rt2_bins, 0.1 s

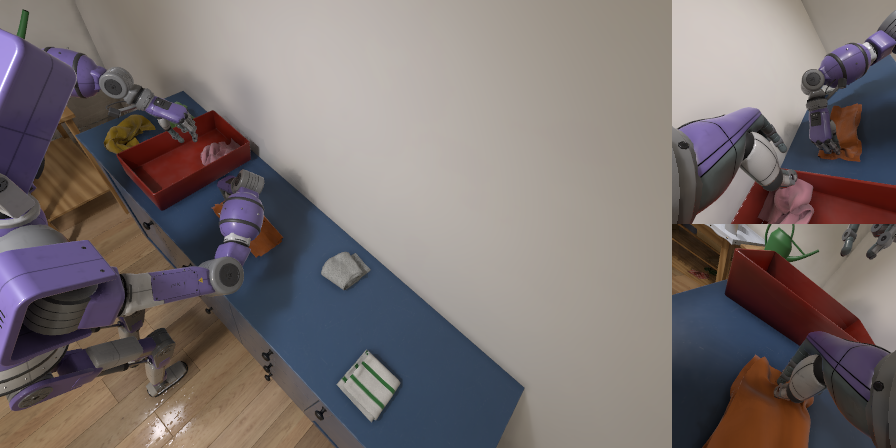R 539 6 17, 0 1 -100, 4 100 1, 0, tips 14 36 126, 16 53 126, 6 43 66, -10 41 58. L 524 163 203, 19 -25 -95, -58 75 -31, 18, tips 15 -24 124, 15 -70 126, 6 -43 75, -10 -40 66. Base. Camera 180 -614 1000, 49 26 -83, 67 -73 16

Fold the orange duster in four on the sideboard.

0 128 128 128 128 128 128 255 128 128 128 128 128 128 128 128 127 128 128 128 128 128 128 128 128 128 210 128 128 128 128 128 128 128 128 128 128 128 128 128 128 128
